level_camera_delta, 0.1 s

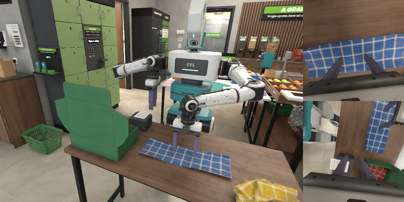R 15 376 882, 0 100 0, -33 0 -94, 45. L 176 528 668, 0 100 0, 93 0 -36, 84. Base. Camera 558, 1 36 93, 100 -2 0

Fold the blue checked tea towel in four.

R500500500 L500508500500501500500 B500500500
